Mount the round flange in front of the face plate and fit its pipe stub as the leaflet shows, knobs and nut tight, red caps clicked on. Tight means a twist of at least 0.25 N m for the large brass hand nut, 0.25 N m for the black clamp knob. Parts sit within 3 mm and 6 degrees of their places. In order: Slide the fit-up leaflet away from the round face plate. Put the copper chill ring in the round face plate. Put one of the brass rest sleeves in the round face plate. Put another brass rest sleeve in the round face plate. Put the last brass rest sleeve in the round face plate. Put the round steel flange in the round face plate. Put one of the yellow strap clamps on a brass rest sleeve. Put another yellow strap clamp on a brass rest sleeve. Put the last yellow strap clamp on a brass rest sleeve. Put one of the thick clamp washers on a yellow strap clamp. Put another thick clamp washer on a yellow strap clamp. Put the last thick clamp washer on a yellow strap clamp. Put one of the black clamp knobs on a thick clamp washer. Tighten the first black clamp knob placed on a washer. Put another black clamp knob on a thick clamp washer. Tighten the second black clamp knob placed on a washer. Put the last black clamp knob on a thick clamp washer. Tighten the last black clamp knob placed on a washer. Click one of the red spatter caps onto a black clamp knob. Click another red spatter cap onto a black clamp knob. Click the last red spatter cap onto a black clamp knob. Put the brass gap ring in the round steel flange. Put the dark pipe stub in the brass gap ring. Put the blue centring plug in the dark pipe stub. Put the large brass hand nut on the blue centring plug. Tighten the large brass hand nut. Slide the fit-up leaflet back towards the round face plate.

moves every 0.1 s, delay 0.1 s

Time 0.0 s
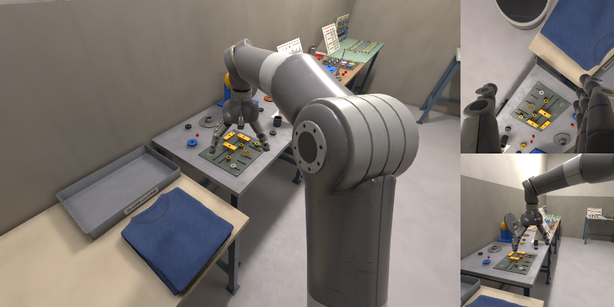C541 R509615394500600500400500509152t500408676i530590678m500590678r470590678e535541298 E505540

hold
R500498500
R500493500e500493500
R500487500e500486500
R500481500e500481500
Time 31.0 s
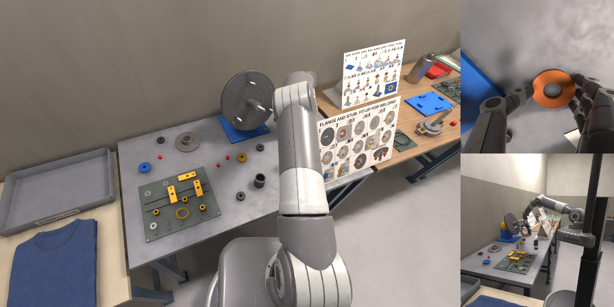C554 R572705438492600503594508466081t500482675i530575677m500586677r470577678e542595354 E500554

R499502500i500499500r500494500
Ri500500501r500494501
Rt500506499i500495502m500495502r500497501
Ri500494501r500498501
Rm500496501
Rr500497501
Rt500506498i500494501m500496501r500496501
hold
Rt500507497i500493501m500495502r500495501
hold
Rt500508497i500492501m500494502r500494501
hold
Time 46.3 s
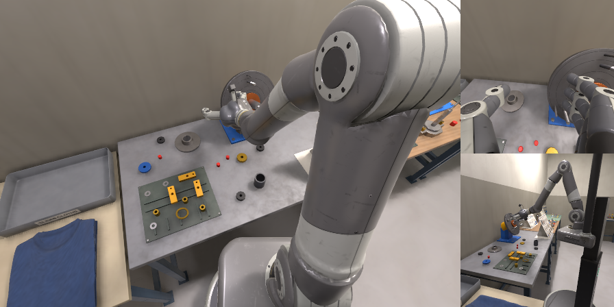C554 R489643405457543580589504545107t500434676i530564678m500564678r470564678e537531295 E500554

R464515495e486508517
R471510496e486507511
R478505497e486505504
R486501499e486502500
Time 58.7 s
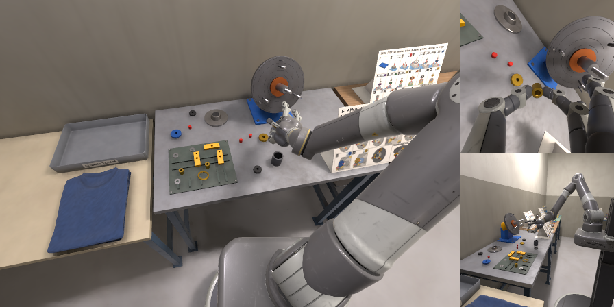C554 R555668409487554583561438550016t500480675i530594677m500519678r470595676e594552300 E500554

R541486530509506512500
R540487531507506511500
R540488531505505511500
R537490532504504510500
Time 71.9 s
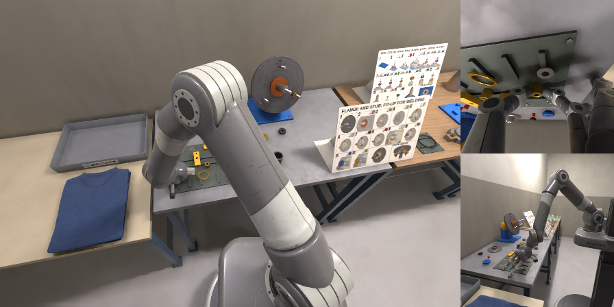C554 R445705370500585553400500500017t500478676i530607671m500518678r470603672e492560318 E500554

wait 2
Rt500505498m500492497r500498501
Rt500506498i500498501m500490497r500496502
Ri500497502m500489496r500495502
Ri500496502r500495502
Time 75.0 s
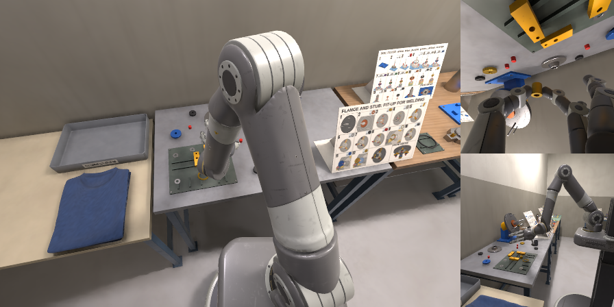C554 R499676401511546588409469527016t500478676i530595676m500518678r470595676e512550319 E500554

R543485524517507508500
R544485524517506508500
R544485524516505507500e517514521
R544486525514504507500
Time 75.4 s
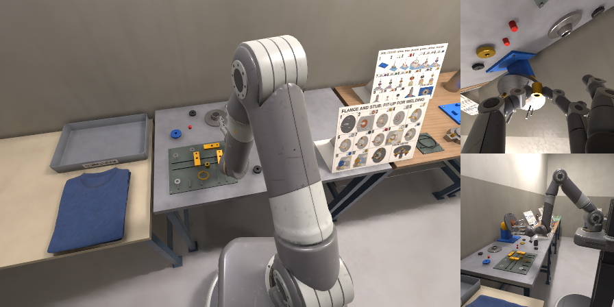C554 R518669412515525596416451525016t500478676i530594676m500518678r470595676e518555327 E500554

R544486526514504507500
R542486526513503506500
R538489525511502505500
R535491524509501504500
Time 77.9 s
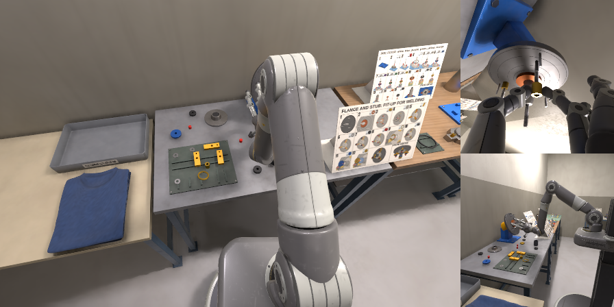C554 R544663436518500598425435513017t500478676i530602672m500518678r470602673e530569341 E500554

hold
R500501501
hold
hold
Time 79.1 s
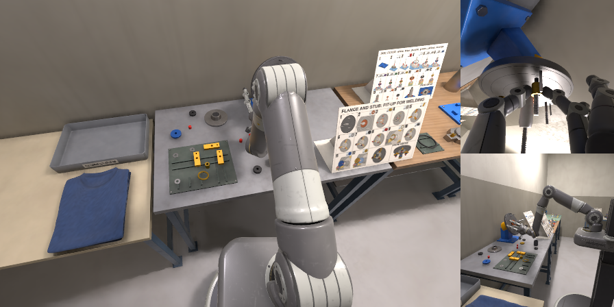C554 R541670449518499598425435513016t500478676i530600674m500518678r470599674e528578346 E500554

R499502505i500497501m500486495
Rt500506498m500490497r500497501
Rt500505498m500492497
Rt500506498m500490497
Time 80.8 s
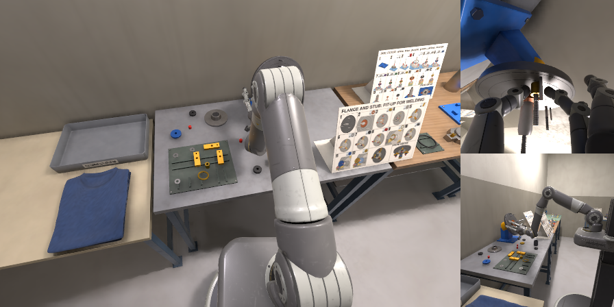C554 R540671451518500598425435513031t500471675i530605671m500526679r470605671e528579347 E500554

Ri500516489r500515490
Ri500513490r500511491
R501497493t500498501i500510492r500507493
R503493484
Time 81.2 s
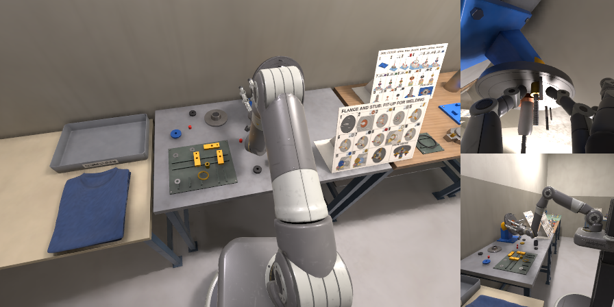C554 R541671450518500598425435514037t500467676i530622659m500527679r470619662e528578346 E500554

R502491480499500500500t500503500r500503497
R498494481497500501500t500504500r500506495
R489500478490500503500t500504500
R480505471482500505500r500507493
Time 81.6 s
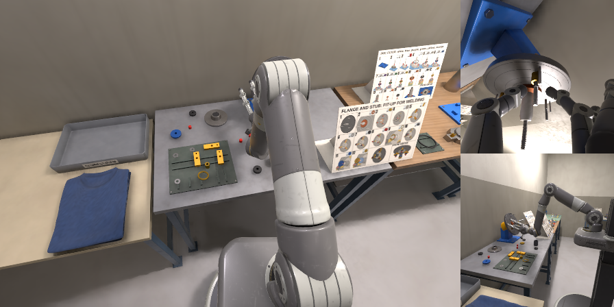C554 R539669441518508598427434518035t500469676i530624657m500527679r470622660e527570341 E500554

R474506468477500507500r500503497e502457468
R473508470475500508500t500501500r500502498e505459466
R474509473474501508500e500464466
R473509475474501508500r500504496
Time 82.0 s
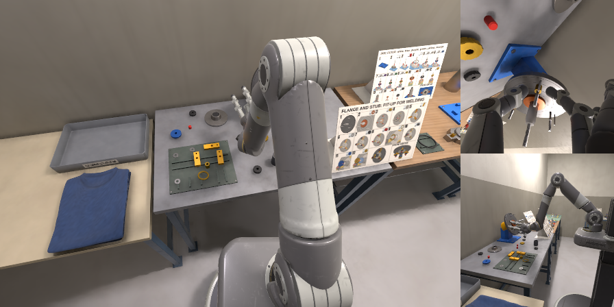C554 R528673427515543589434438542033t500471676i530624657m500527679r470622660e527553327 E500554

R473508477474501508500
R478506482478501507500
R486503489486500504500r500503497
R492502494492500502500
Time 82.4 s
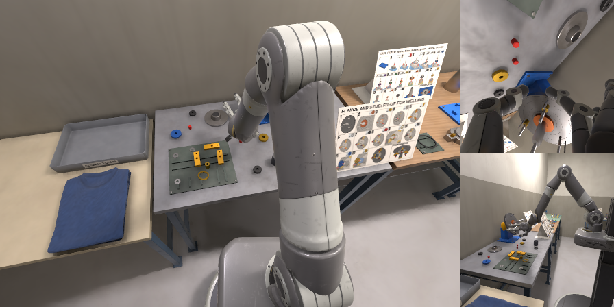C554 R518677418511569572439448560033t500471676i530624657m500527679r470621660e524545318 E500554

R495501496494501502500
R496502496494501502500r500503497
R495502496495501502500
R495501496495501501500
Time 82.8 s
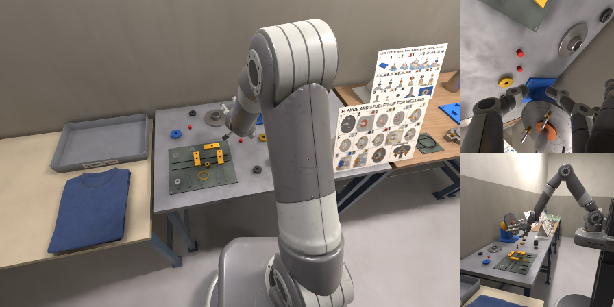C554 R516677416510575566441451565033t500471676i530624657m500527679r470620661e520545316 E500554

R496503494494501501500r500503497
R497506492493501501500
R497505493494501501500r500503497
R492500498497500502500r500503497e466506489
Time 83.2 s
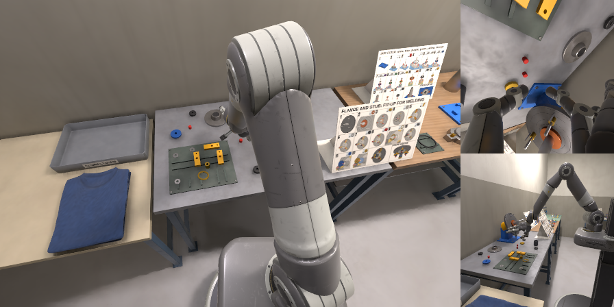C554 R514679413510581558443456570033t500471676i530624657m500527679r470619662e511545312 E500554

R491503500497499503500r500503497e456513489
R493506498496499503500r500503497e448520488
R494501497495500501500r500503497e446523483
R490496492492502501500r500504496e450524481
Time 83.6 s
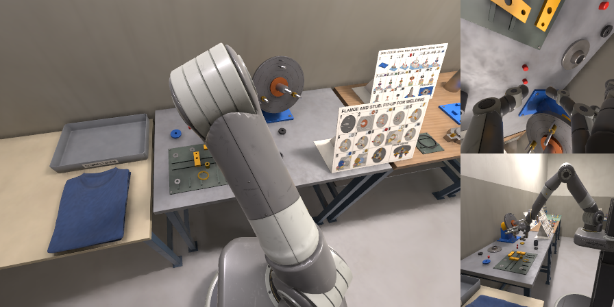C554 R510680412506584553444458572033t500471676i530624657m500527679r470616664e490553306 E500554

R483499485487503502500e459523484
R479504481484503503500r500506495e472520492
R476508478482503504500e482517498
R470510473480504505500e486515500
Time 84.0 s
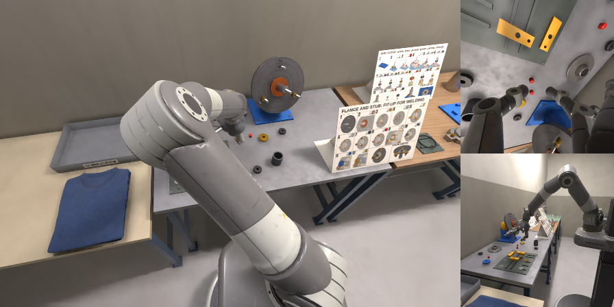C554 R501681404503594533449473581033t500471676i530624657m500527679r470617664e477561302 E500554

R464511469481504505500r500505496e488513500
R462513468484504504500r500505496
R462515468487504503500r500505496
R466516470491503502500r500504496
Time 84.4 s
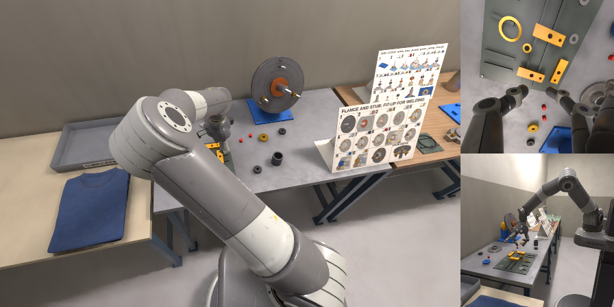C554 R485687389499600510455491589033t500471676i530624657m500527679r470622660e471566299 E500554

R471517474495502502500
R479517481497502501500
R487515489
R494514496e494509500
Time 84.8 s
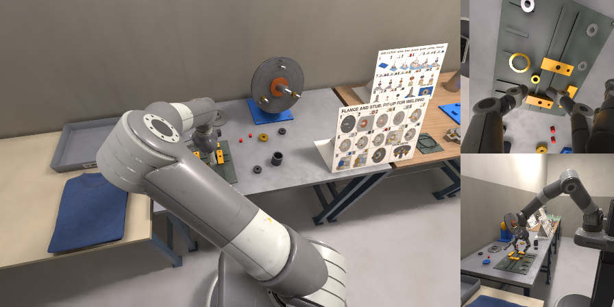C554 R475693381498600505458495590033t500471676i530624657m500527679r470624657e468568296 E500554

R499510499
R500504500
hold
hold
R499497499501499498500
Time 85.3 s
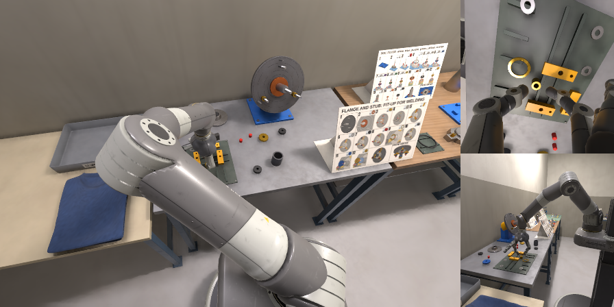C554 R474696380498600505458495590033t500471676i530624657m500527679r470624657e466571296 E500554

R498494498503498495500
R496494497505496490500
R495497497506495487500
R495500498506495488500
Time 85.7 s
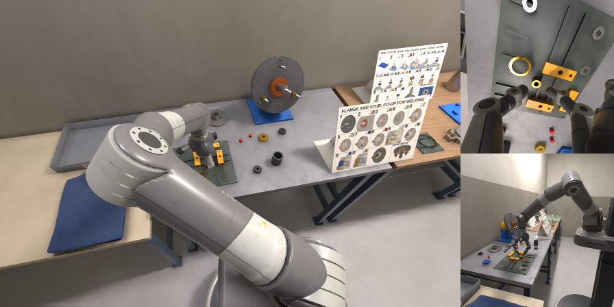C554 R473694380508599510453495588033t500471676i530624657m500527679r470624657e460574288 E500554

R496503499505496491500
R499505499
R501506500501500498500
R501504501
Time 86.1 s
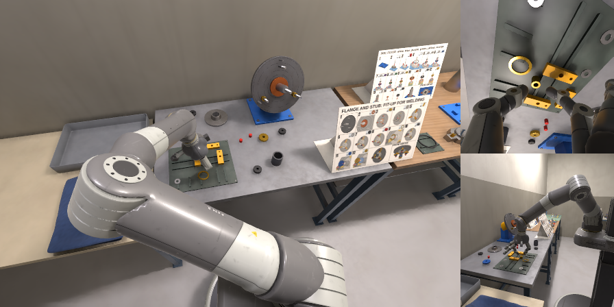C554 R472696379518597516449495586033t500471676i530624657m500527679r470624657e457578283 E500554

hold
hold
hold
R502508501
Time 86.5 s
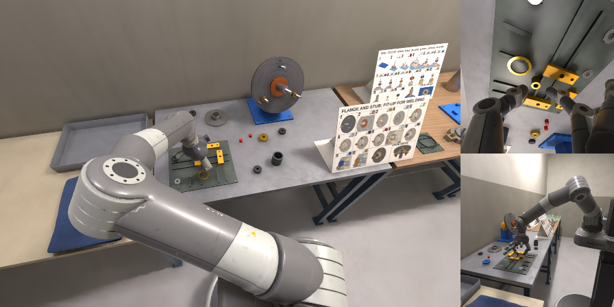C554 R472696380519597517449495586033t500471676i530624657m500527679r470624657e456579283 E500554

R503516502e497509506
R503516502e497510506
R502512501e498507504
R501506500e499503502
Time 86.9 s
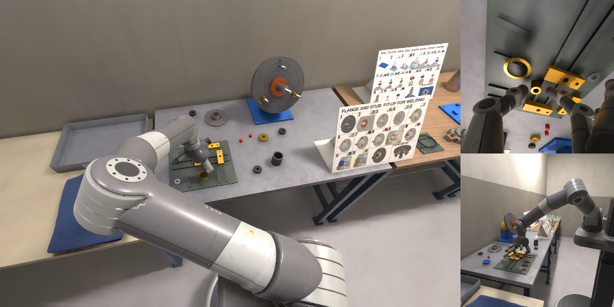C554 R474703380519597516449495586033t500471676i530624657m500527679r470624657e455583286 E500554

Re500500501
hold
hold
Rt500505500m500494500
hold
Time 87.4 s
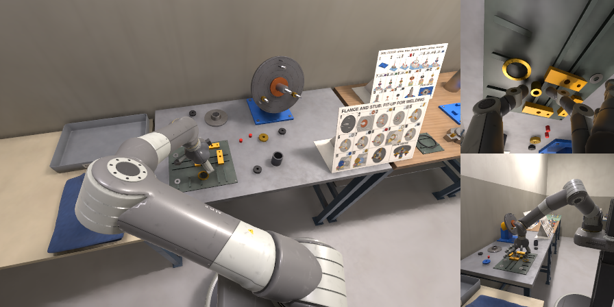C554 R473703380519597517449495586031t500472676i530624657m500526679r470624657e455583286 E500554

Rt500505500m500494500
Rt500505500m500494500
Rt500505500m500494500
Rt500500499m500497500
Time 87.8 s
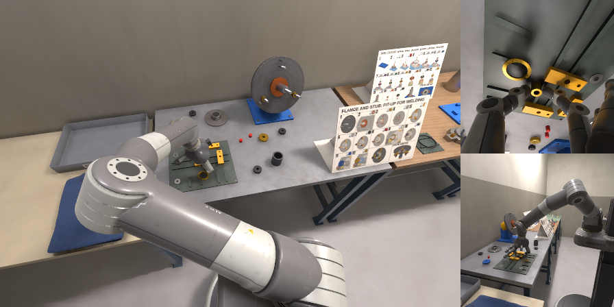C554 R473703380519597517449495586020t500477676i530624657m500520679r470624657e455583286 E500554

Rt500503499i500499501m500494497r500499501
Rt500507498i500495505m500488495r500494505
Rt500510497i500493506m500484493r500493506
Ri500492506r500492506
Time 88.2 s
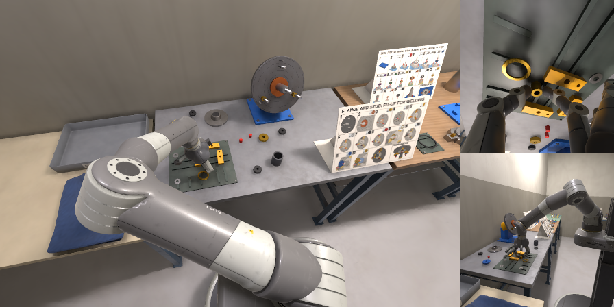C554 R473703380519597517449495586018t500478676i530620661m500520679r470620661e455583286 E500554

Rt500509497i500492506m500482493r500492506
Ri500492506r500492506
Ri500492505r500492505
Ri500492505r500492505
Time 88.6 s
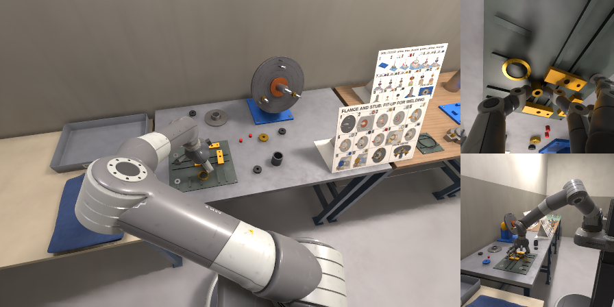C554 R473703380519597517449495586017t500479675i530610668m500520679r470610668e455583286 E500554

Ri500492505r500492505
R500495500i500492505r500492505
R501486500i500493504m500483493r500492504
R504477502501501501500m500483493r500493503
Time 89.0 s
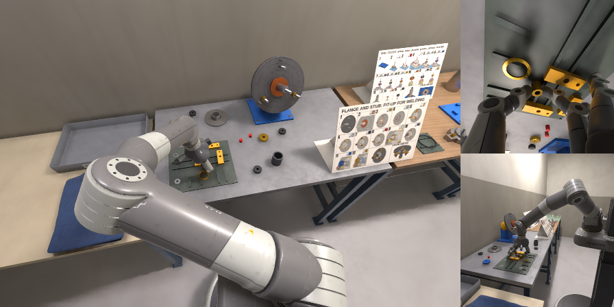C554 R474702380519597517449495586017t500479675i530601674m500519678r470602673e455582285 E500554

R510473506502503501500e505487495
R518471512504506502500i500498501m500484494r500497502
R526470518506509503500
R532469522508512504500
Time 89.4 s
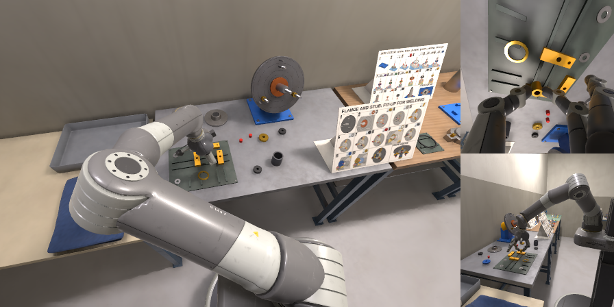C554 R479690384517596520455489589016t500478676i530598675m500518678r470596676e458576284 E500554

R535470524509514505500
R535472524510515506500e510488507
R536473524511516507500e510489508
R536474524511517509500e512488509
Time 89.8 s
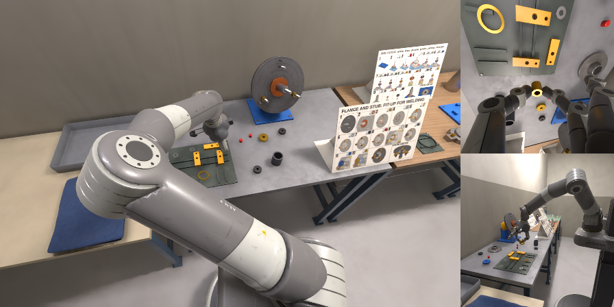C554 R496675396514594532481471594016t500478676i530598676m500518678r470595677e464568288 E500554

R536474525512518510500
R536474525513519511500
R536474525513520513500
R536474525513520514500e517487512
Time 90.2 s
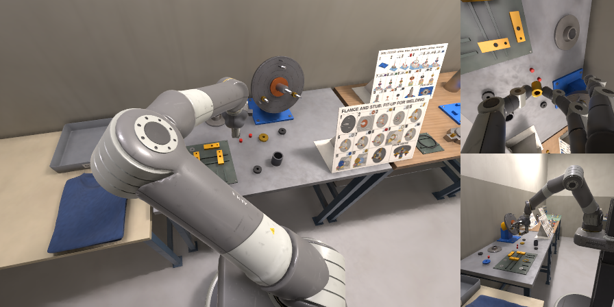C554 R512663408509589545515454587016t500478676i530598676m500518678r470595677e472562293 E500554

R536474525513519515500e519487513
R535473524513519516500
R536473524512518517500
R536474524511517516500
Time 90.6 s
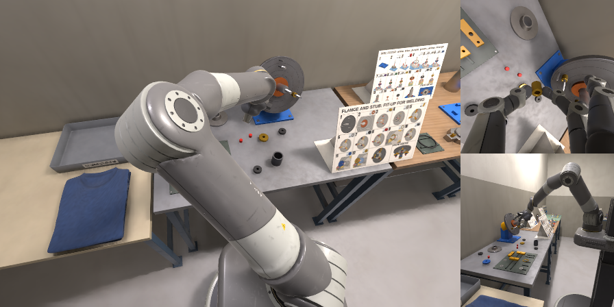C554 R528652420504580559551448568016t500478676i530598676m500518678r470595677e481556300 E500554

R535474525511516516500
R535474525510514517500e523493518
R536474525510513516500
R536474526509512516500
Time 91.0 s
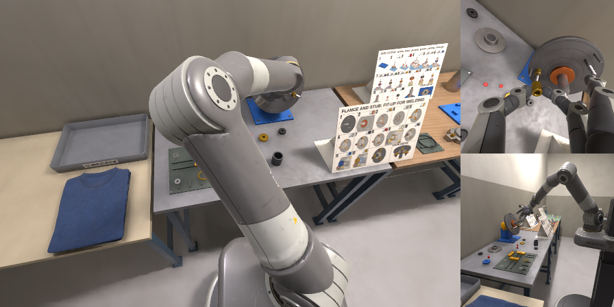C554 R544640431499571570577455546016t500478676i530598676m500518678r470595677e491553308 E500554

R535475526508510515500
R533478526507509513500
R530482525506508512500
R523487523504505509500
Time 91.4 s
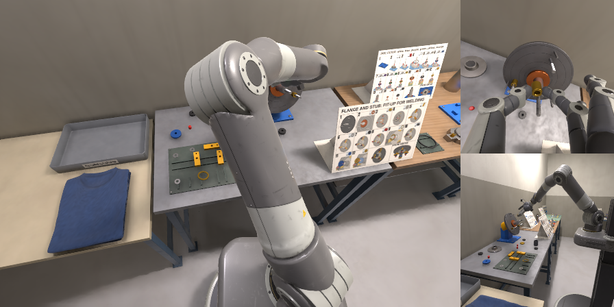C554 R558630443496563577591470530016t500478676i530598676m500518678r470595677e502554318 E500554

R515492519503503505500
R507498515502502503500
R501502511
R499503507e498508506
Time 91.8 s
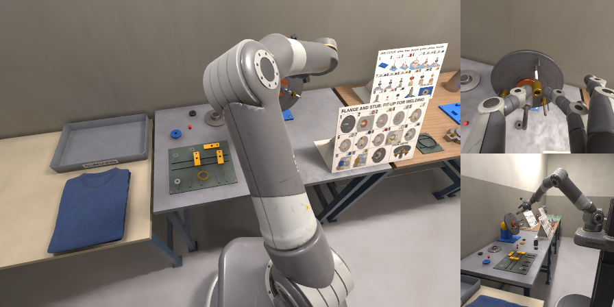C554 R563629450495561579593474526016t500478676i530598676m500518678r470595677e506557323 E500554

Re497505503
hold
hold
R500500500
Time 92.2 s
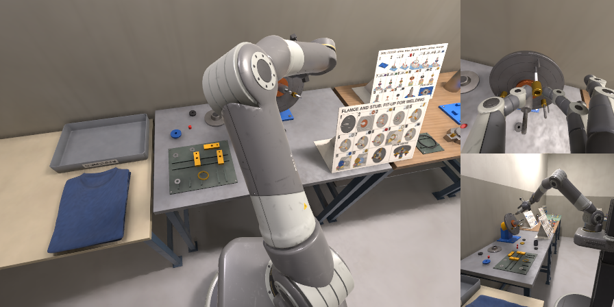C554 R562629451495561579593474526016t500478676i530598676m500518678r470595677e505558324 E500554

hold
hold
hold
hold
R499500501501503499500
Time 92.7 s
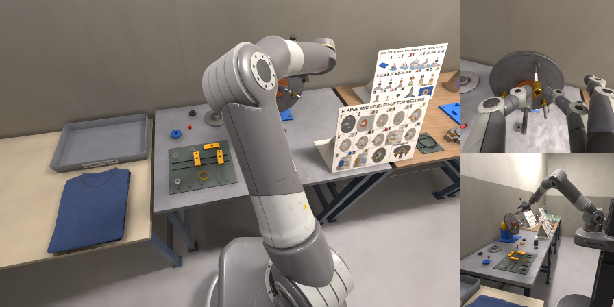C554 R562629451495561579593474526016t500478676i530598676m500518678r470595677e505558324 E500554

R497501502501505498500
R496501503
R498501504500501499500
R500502505
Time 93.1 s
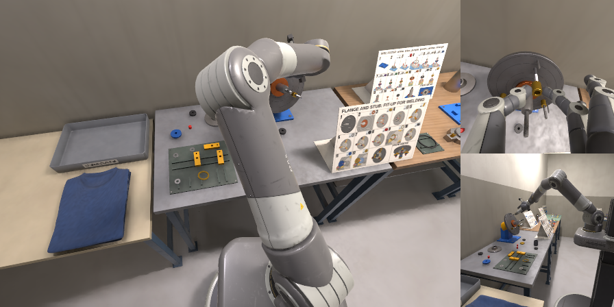C554 R561629452500560580594472522016t500478676i530598676m500518678r470595677e502559324 E500554

R500503505
R499503505
R499502504
R499500502
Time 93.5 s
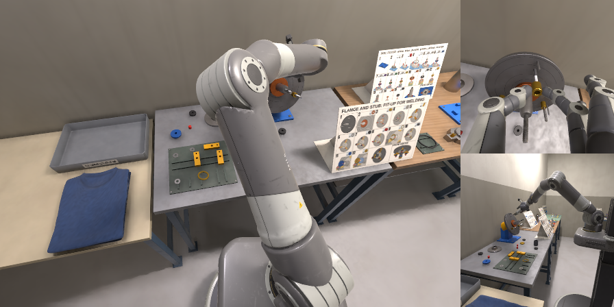C554 R561631454500561580593472522016t500478676i530598676m500518678r470595677e502561325 E500554

hold
R500499500
hold
R500500501
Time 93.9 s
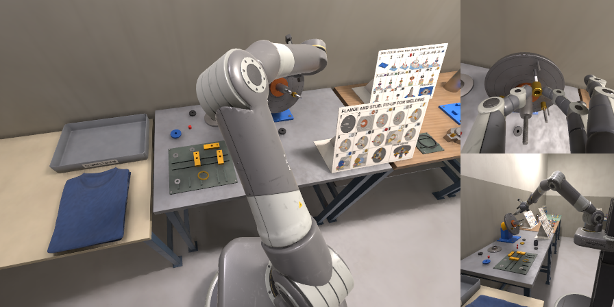C554 R561631455500561580593472521016t500478676i530598676m500518678r470595677e502561325 E500554

R498503507
R497506514
R496509519
R495509520
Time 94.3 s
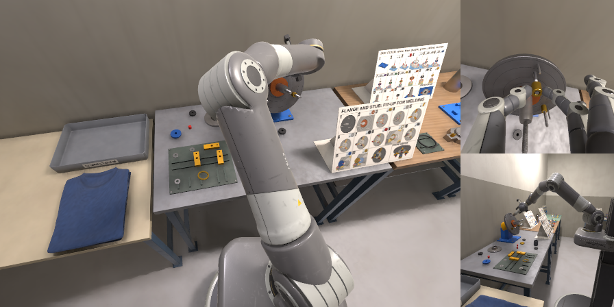C554 R560633460500561579593472522016t500478676i530598676m500518678r470595677e502565329 E500554

R496508519
R496508518
R496507515
R497504510
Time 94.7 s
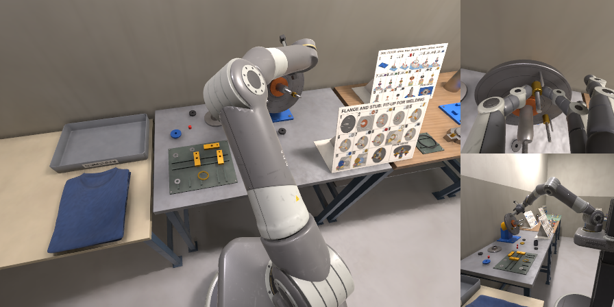C554 R558637468500561579594472522016t500478676i530598676m500518678r470595677e504571334 E500554

R498501505
Ri500499500m500487495
Rt500509497m500485495
Ri500499500
R500500500i500498500
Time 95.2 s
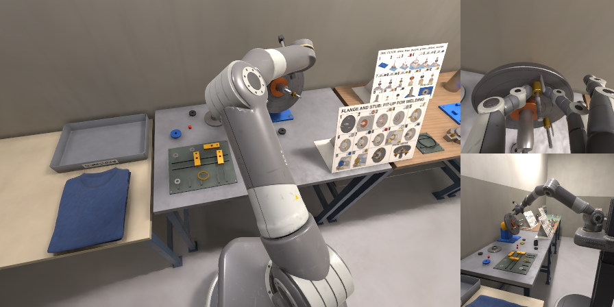C554 R558638469500560580594472521017t500478676i530595676m500518678r470595677e504572335 E500554

hold
hold
hold
R500500500
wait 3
Rm500486495
Rt500504499m500493498
Rt500499500m500500501
Rt500498500m500502500
Rt500497500m500503500
Rt500497500m500503499
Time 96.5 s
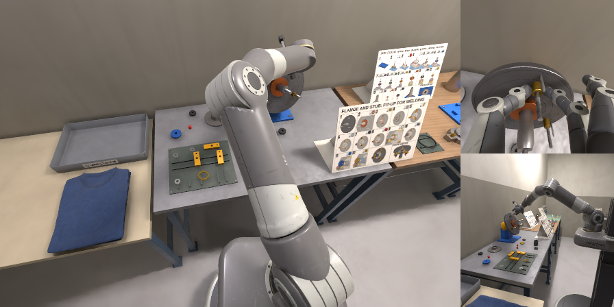C554 R558638469500560580594472521021t500476676i530594676m500521679r470595677e504572335 E500554

Rt500498500i500502499r500502499
Ri500513494m500502500r500513493
Ri500517491m500501500r500520488
R501497494i500520488r500520487
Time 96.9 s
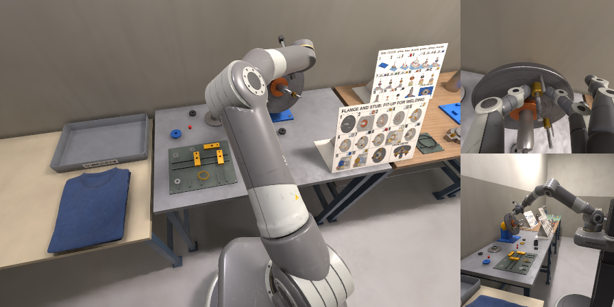C554 R558638469500560580593472521025t500474676i530605671m500523678r470606671e504572335 E500554

R503493486i500517488r500515489
R503488483i500512491r500511492
R503488484i500507494r500507494
R502485485i500504497
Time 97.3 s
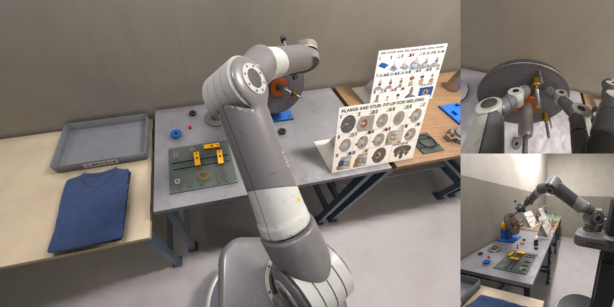C554 R559633463500560580593472521025t500474676i530622659m500523678r470623659e503566331 E500554

R500480484
R499478478i500501499r500501499
R499482470e494479476
R500486464
